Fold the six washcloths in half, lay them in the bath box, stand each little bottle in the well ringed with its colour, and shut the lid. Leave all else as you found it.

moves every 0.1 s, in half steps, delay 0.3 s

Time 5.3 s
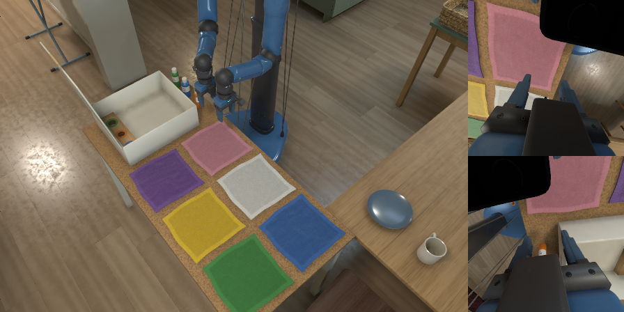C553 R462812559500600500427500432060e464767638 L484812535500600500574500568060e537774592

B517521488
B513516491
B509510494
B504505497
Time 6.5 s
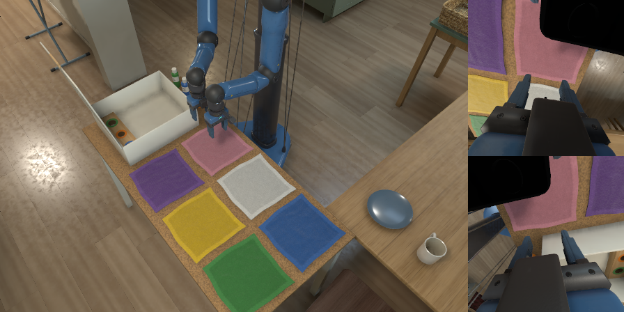C553 R456812539500600500422500438060e464767617 L477812514500600500579500562060e533774566

R519540492500498500500 L518540497500498500500
R520550491 L518550494
R519558490 L518558494500498500500
R515562491 L514562496
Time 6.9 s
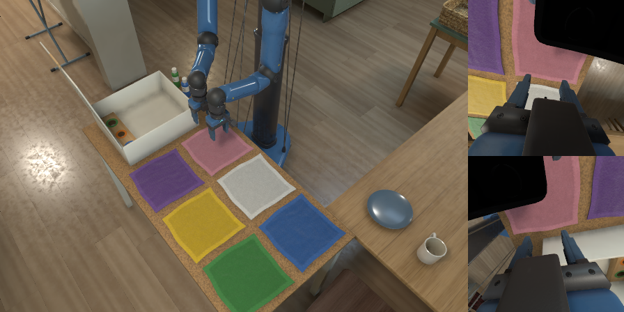C553 R458816538500600500422500438060e465767617 L478816513500600500579500562060e534774567

R509562495500498500500 L508562499
R506562499 L506562499
R503562503 L504562501
R502558501 L502556501
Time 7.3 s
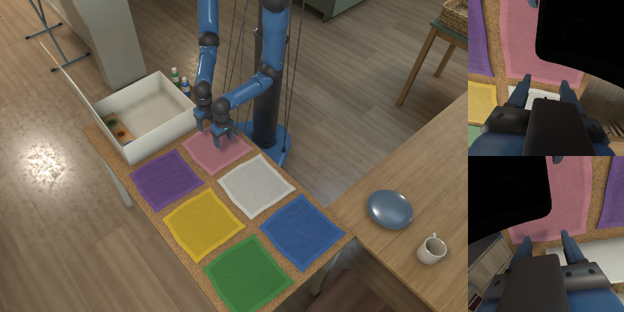C553 R462829536500600501422500437060e466767615 L482829512500600501578499563060e537774569

R502548501 L500548500
R503536500 L500538500
R502526501 L500526500
R500514500 L500514500
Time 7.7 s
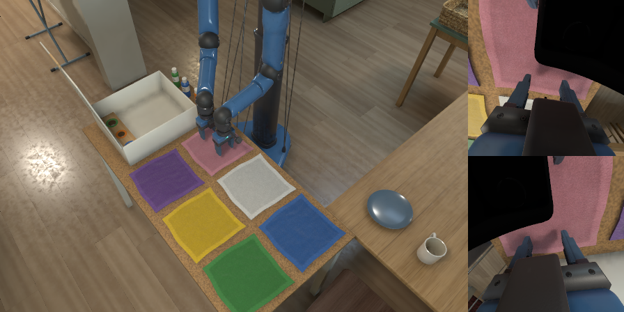C553 R463843536500600501423501437060e466766613 L483842512500600501578499563060e537774570

hold
L502498501
hold
hold
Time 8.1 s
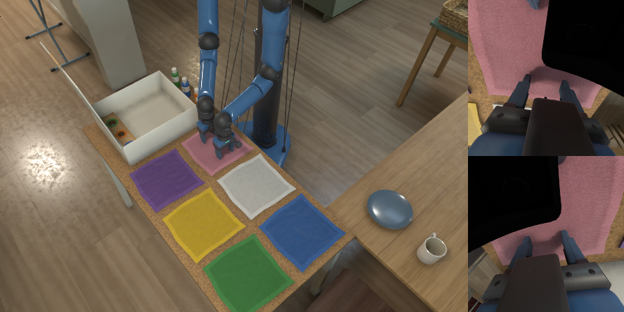C553 R464849536500600501423500437060e466765611 L483849512500600501578500563060e536774569

hold
R500506500 L500506500
R500510500 L500510500
R500506500 L500508500
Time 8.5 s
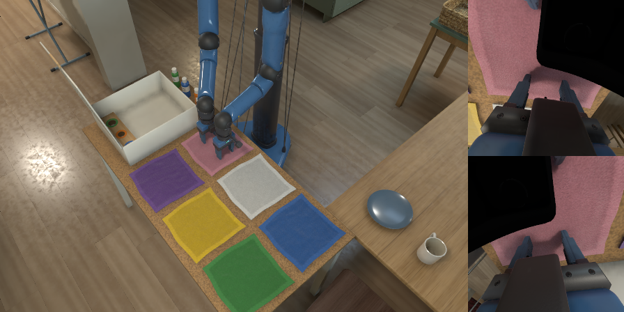C553 R463849536500600500423500437060e466765611 L483849512500600501578500563060e536774569

R500502500
hold
hold
R500504500 L500502500
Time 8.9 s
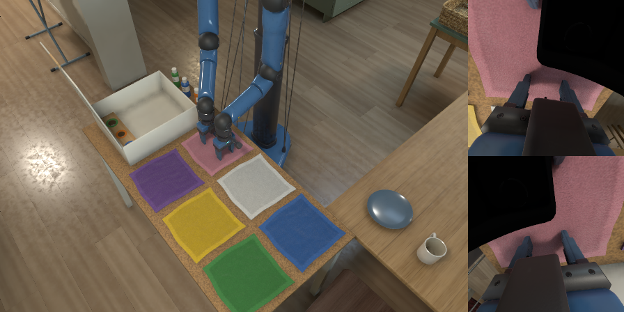C553 R463850536500600500423500437060e466765611 L483850512500600501578500563060e536774569

R500506500 L500506500
hold
L500504500500498500500
hold
L500504500500500500500
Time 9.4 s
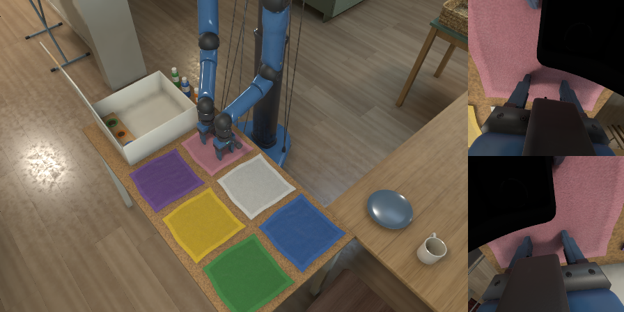C553 R463850536500600500423500437060e466765611 L483851512500600500578500563060e536774569

R500504500500500500497 L500504500500500500497
hold
hold
L500504500500500500497
R500504500500500500497
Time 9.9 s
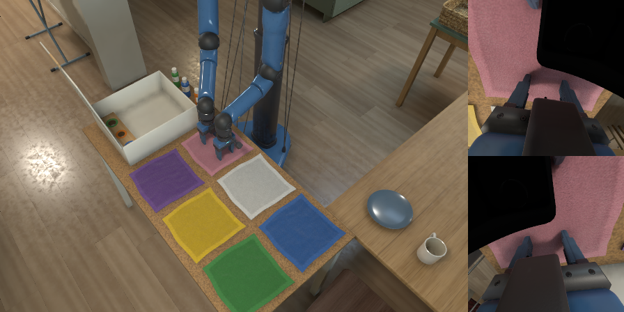C553 R463850536500600500423500437060e466765611 L483851512500600500577500563060e536774569

L500504500500500500497
R500504500501500498497
L500504500501500498497
R500504500500500500497
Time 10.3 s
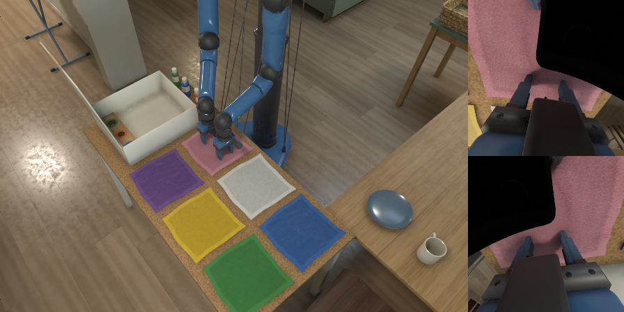C553 R463850536500600500423500437056e466765611 L483851512500600500577500563055e536774569

L500504500500500500497
R500504503500500500497
L502504501500500500497
R502504501501500498497
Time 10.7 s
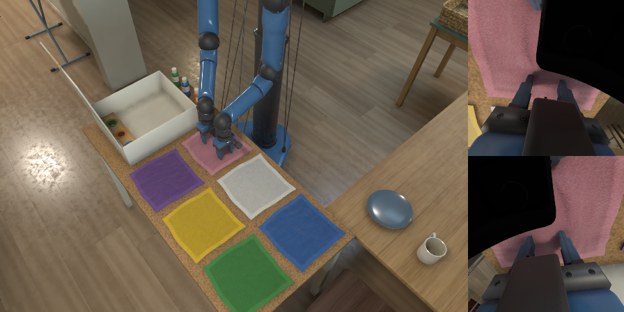C553 R463850536500600500423500437051e466765611 L483851512500600500578500563049e536774569

L502504501500500500497
R499504502500500500497
L500504500501500498497
R500504503500500500497
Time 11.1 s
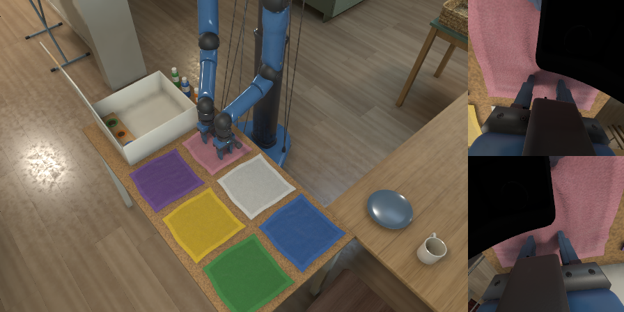C553 R463850536500600500423500437046e466765611 L483851512500600500578500563044e536774569

L500504500500500500497
R500504503503500500497
L502504501500498500497
R500504500500500500497
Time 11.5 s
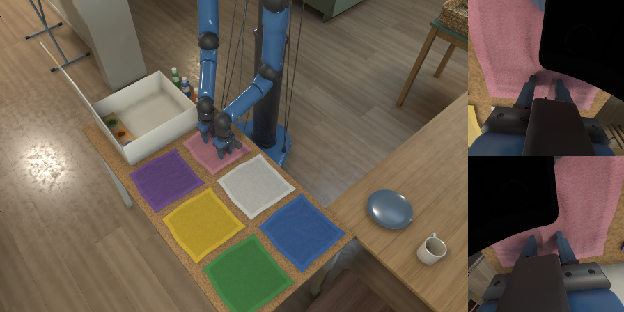C553 R463850536500600499423500437041e466765611 L483851512500600500578500563039e536774569

L502504501501500498497
R500504503500500500497
L500504500502500501497
R499504502501500498497
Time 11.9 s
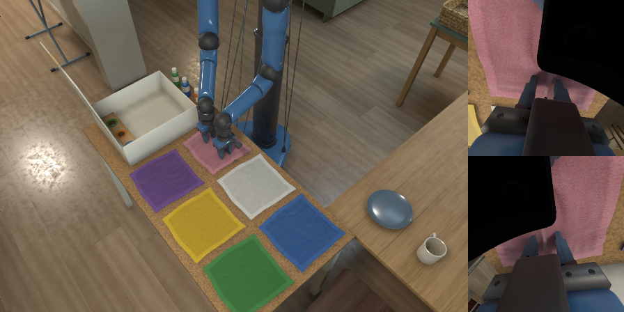C553 R463850536500600500422500437037e466765611 L483851512500600500577500564035e536774569

L502504501500500500497
R500504503502500501497
L500504500501500498497
R502504501500500500497
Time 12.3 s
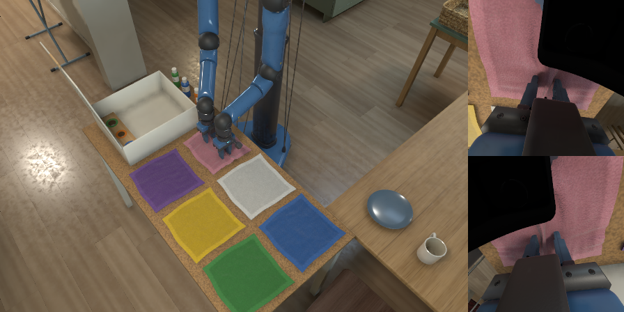C553 R463850536501600500423500437032e466765611 L483851512500600500577500563030e536774569

L502504501500500500497
R499504502501500498497
L502504501500500500497
R499504502500500500497
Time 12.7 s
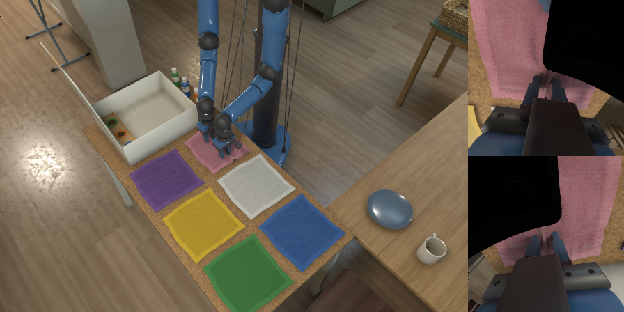C553 R464850536500600500422500437028e466765611 L483851512500600500577500563025e536774569

L500504500501500498497
R500504503502500501497
L502504501500500500497
R502504501501500498497
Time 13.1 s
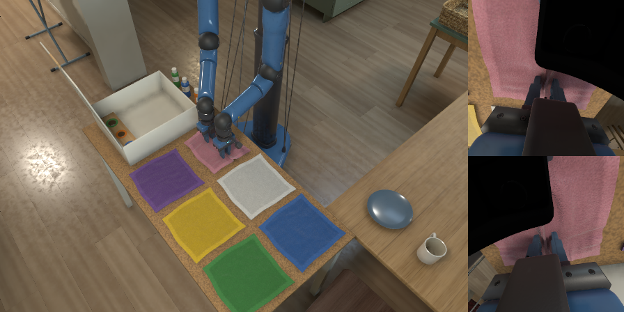C553 R463850536500600500423500437023e466765611 L483851512500600500577500563021e536774569

L502504501500500500497
R499504502500500500497
L500504500501500498497
R500504503502500501497
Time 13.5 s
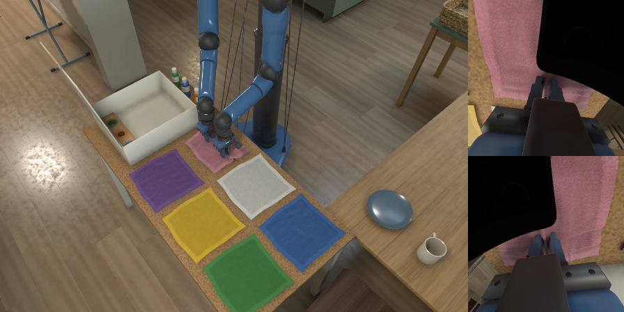C553 R464850536500600500423500437019e466765611 L483851512500600500578500563016e536774569

L502504501500500500497
R499504502501500498497
L502504501500500500497
R500504503500500500497
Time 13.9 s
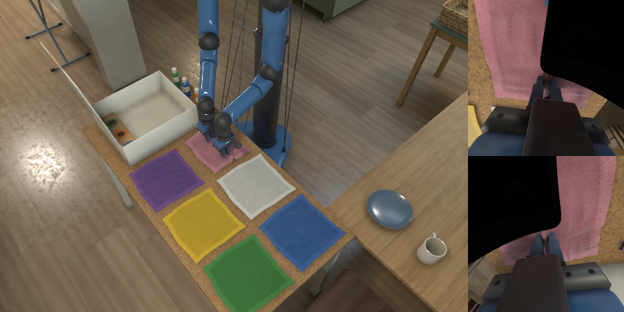C553 R464850536500600500423500437014e466765611 L483851512500600500578500563012e536774569

hold
hold
hold
R500494503502500501496 L503492500501498498496
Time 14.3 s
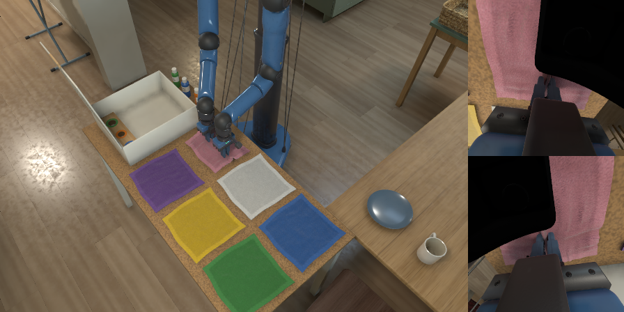C553 R464850535500600500423500437010e466765611 L483851512500600499578501563010e536774569

R500482503 L503480500
R499468502500500500497 L501468498500500500500
R499456502 L500456500
R500446503 L500444500500500500497
R499440502 L501438498
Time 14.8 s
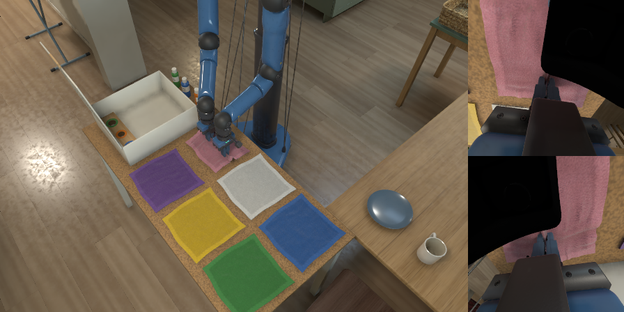C553 R464848536500600500423500437008e466765612 L483849512500600500577500564008e536774569

R499440502 L501438498
R499440502 L501438498
R497440500500500503500 L500438497497500503500
R496438499498500506500 L497436497496500505500
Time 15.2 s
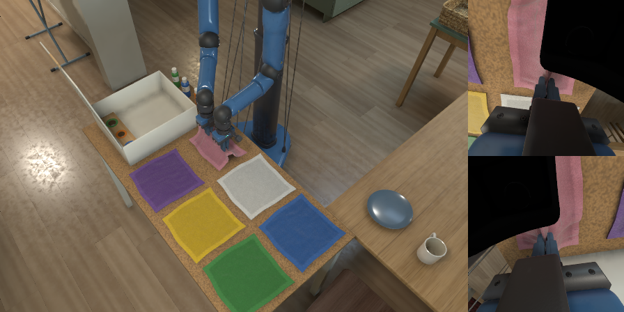C553 R464837536500600499423500437007e466767615 L483837512500600500577500563007e537774570

R490438497495500509500 L491436495492498506500
R482440493493500512500 L486438491490498510500
R479442491491500511500 L480440489490500512500
R475444490491500511500 L475442487490500512500
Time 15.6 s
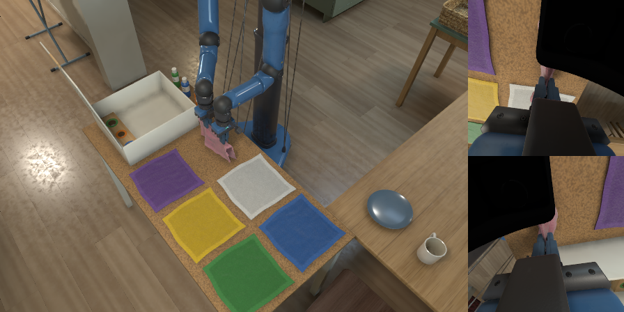C553 R463825535499600499423498437007e466767616 L483825512498600500578502563007e538774571

R469444487491500514500 L470442486488500511500
R466446488490500515500 L470442486488500511500
R465446489489500514500 L467444486489500514500
R462448489487500515500 L462446487487500515500
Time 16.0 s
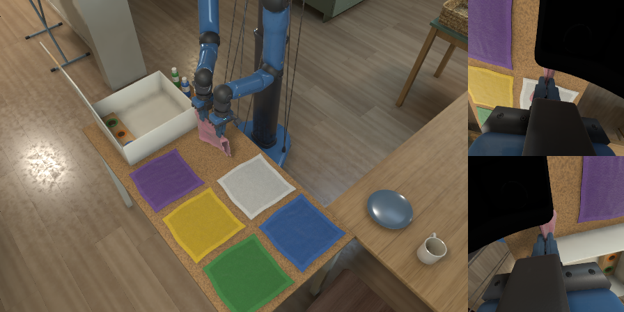C553 R459810534491599492423487437007e466767617 L478810510489599492577513563007e537774570

R456450490489500517500 L458448488487498515500
R452454492489502517500 L455450489487498515500
R457460493489500514500 L456458490489500514500
R461466494490500512500 L461464491488500511500
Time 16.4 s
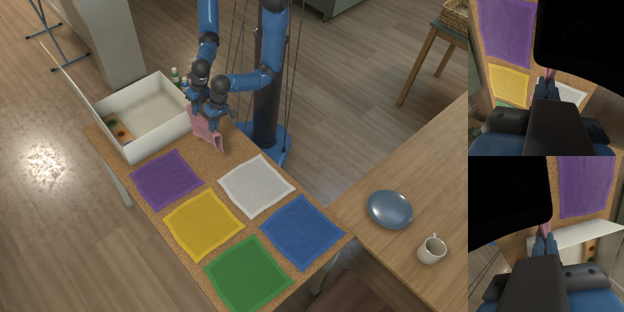C553 R451798531480597483425474439007e466767616 L471799507480597484575526561007e535774567

R467474496494500511500 L469472493490500510500
R476482498495500509500 L477480497494500508500
R488492498 L488488498496500505500
R497498500
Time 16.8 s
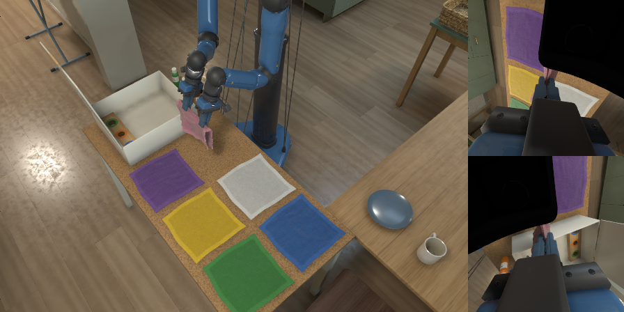C553 R442789529471592476428462441007e465767616 L461789505471593476572538559007e531774564

hold
hold
hold
hold
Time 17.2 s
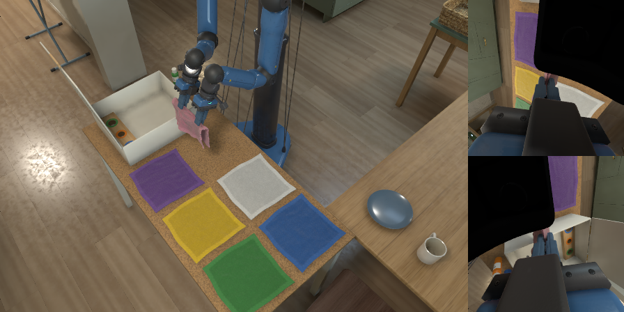C553 R438787529468591474430458442007e464767616 L458787505468591474571541557007e530774564

hold
hold
hold
hold
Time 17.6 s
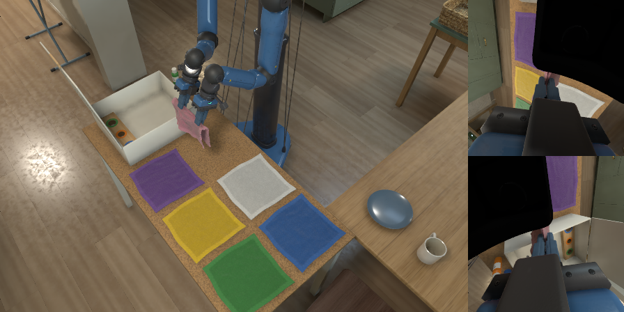C553 R438787529468591474430458442007e464767616 L458787505468591474571541557007e530774564

hold
hold
hold
hold
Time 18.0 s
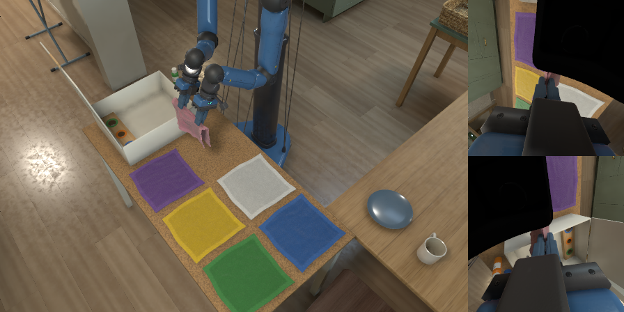C553 R438787529468591474430458442007e464767616 L458787505468591474571541557007e530774564

hold
hold
R499500502 L498498499
R488498505 L487496503
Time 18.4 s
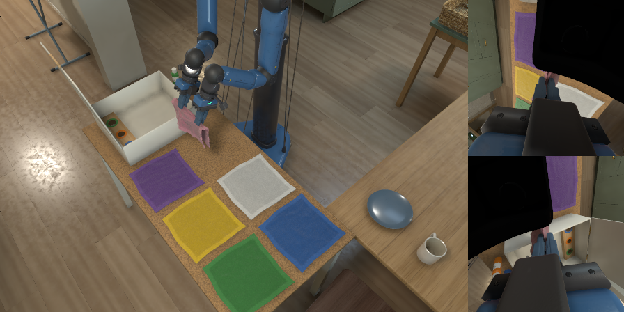C553 R438787529468591474430458442007e464767616 L458787505468591474571541557007e530774564

R474498510 L474494507
R456496516 L457494514
R444494521 L444494518
R432494527 L431492524
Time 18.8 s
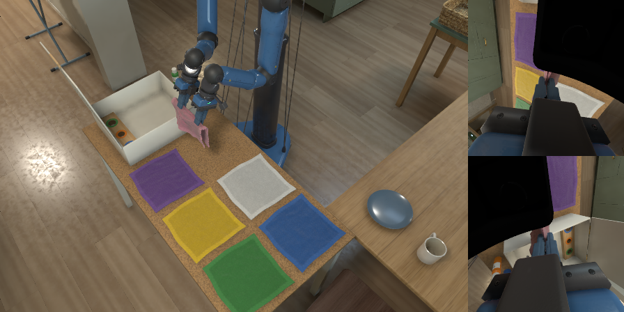C553 R438787529468591474430458442007e464767616 L458787505468591474570541558007e530774563

R423494530 L426492527
R422496532 L422492529
R422496532 L422494529
R421496533 L422494532
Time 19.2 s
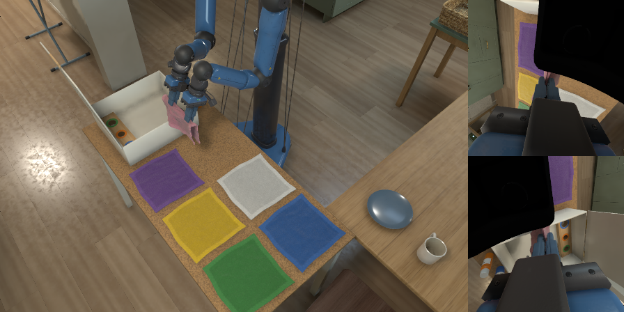C553 R428785532468591474430458442007e460768618 L447786509468591474571542557007e523773560

R422496532 L422494532
R422498534 L424496533
R422498534 L424498533
R422500534 L424498533
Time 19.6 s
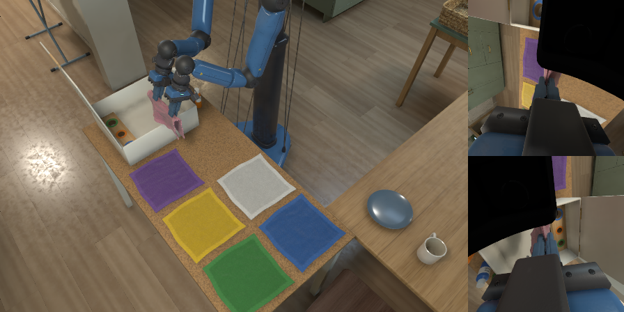C553 R411784539468591473430458442007e455768621 L430785515468591474571541557007e511771558

R424500536 L425500534
R425502537 L424502536
R424504539 L424502536
R423504537 L424504536
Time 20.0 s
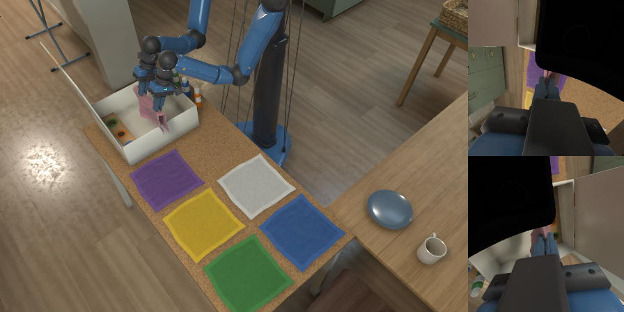C553 R391784547468591473430458442007e449768623 L411784523468591474571541557007e499767557

R424510536 L426508533
R433526531500502500500 L435524529
R444542524501502498500 L444542524501500498500
R462560515503500500500 L463560514
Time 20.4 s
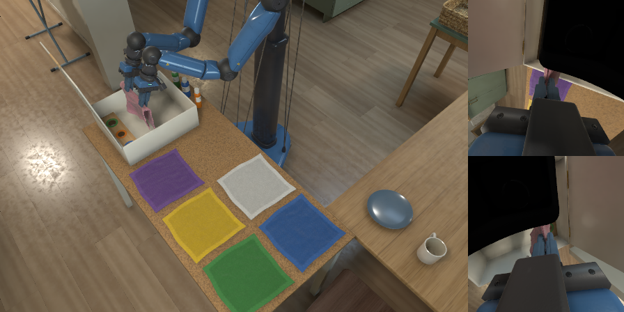C553 R375785555468591473430458442007e442766624 L394785531468591474571541557007e487760559

R478574508504500498500 L479574506501500498500
R490582502503500497500 L490582502503500497500
R496582502503500497500 L496582499504500495500
R500576500504502498500 L500574497504498495500
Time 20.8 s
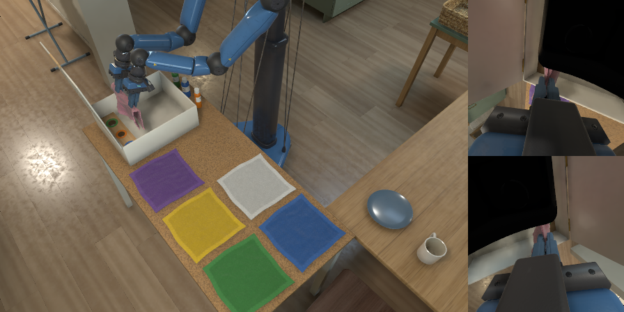C553 R362794561469592474429460442007e438765626 L382794537469592475571540558007e478755561

R500566497504502498500 L501564498503498497500
R501552498503500497500 L503552497501500498500
R502536501 L503536497501500498500
R502518501 L501518498
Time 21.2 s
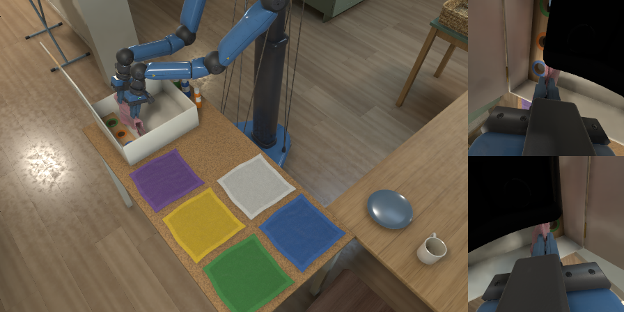C553 R361812561472593477428464441007e438766626 L380812537472593478572536559007e476752560

R501506498
hold
hold
hold
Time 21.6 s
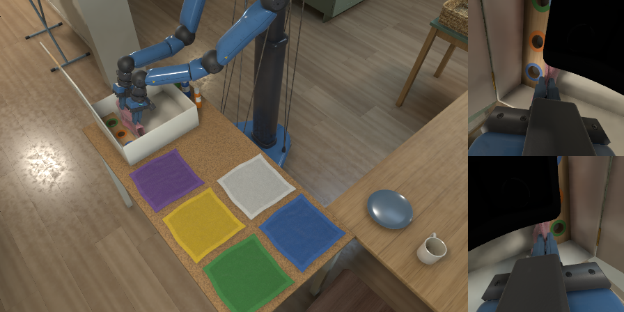C553 R361820561474594478427466440007e437765626 L380820537473594479573534560007e474751559

hold
hold
hold
hold
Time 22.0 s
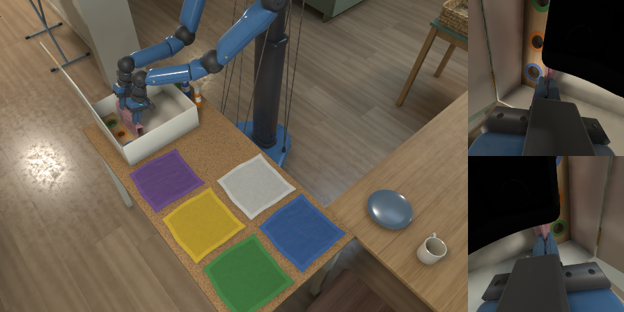C553 R360820561474594478427465441007e437765626 L380820537473594479572534560007e474751559

hold
hold
hold
hold
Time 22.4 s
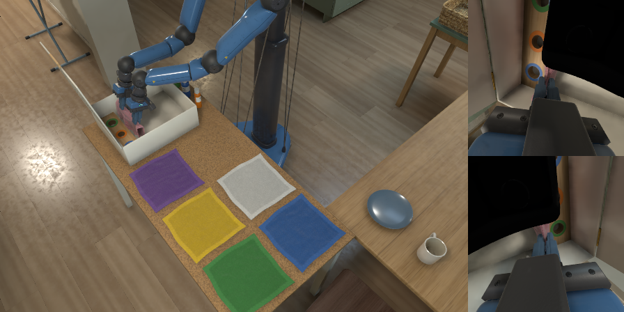C553 R360820561474594478427465441007e437765626 L380820537473594479572534560007e474751559

hold
hold
hold
hold
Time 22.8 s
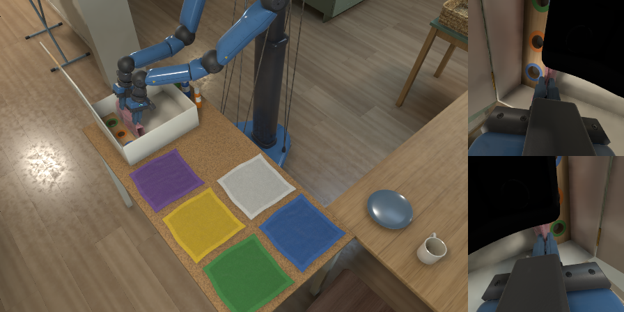C553 R360820561474594478427465441007e437765626 L380820537473594479572534560007e474751559

hold
hold
R504506501 L504506498
R507512504 L507512501
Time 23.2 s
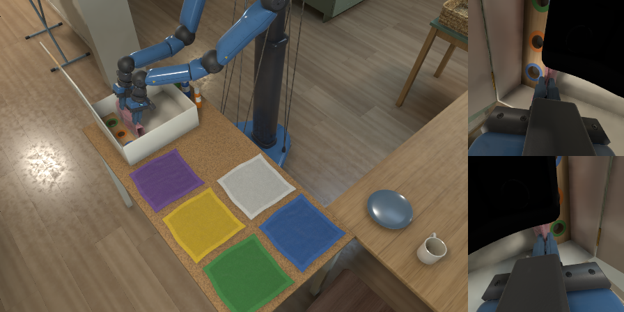C553 R360820561474594478427465441007e437765626 L380820537473594479572534560007e474751559

R509518505 L510518503
R511522506 L512522507
R515524510 L515526510
R519524515 L518526512497500500500
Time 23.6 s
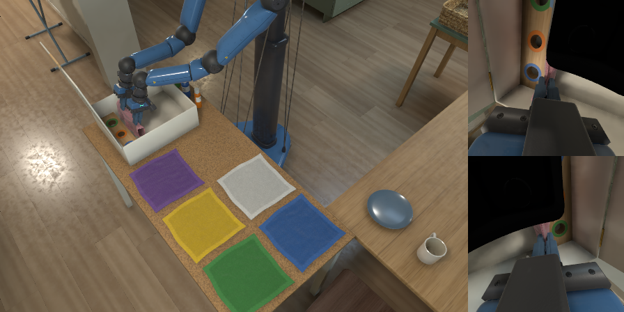C553 R361822561474594478427466441007e438766626 L381822537473594479572534560007e474751560

R522522518499500502500 L523524516496500502500
R524522518497500503500 L526522516497500503500
R524520518499500504500 L526520516497500503500
R524518518499500504500 L526520516
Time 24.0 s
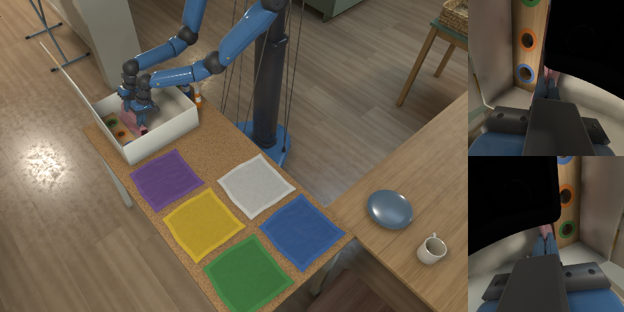C553 R364827564474594478427465441007e440767628 L384827540473594478572535559007e476753561

R524520518 L526520516496500502500
R523522516497502503500 L524520518
R522520518 L524520518497500503500
R523520519497500503500 L524520518497500503500
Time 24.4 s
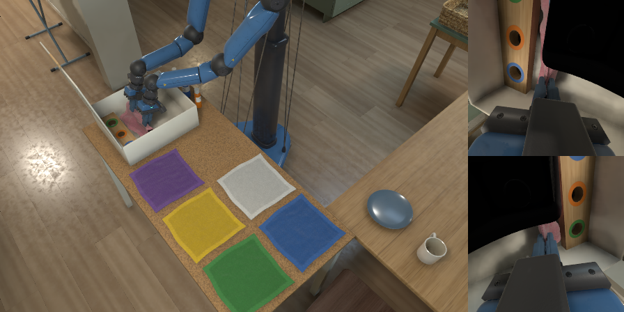C553 R370832568471593476428463441007e446770633 L389832544471593477572537559007e483758563

R526518519497500503500 L524520518496500502500
R524518518497500503500 L524518518496498502500
R522516518499500504500 L524516515497498503500
R519514515 L520514514
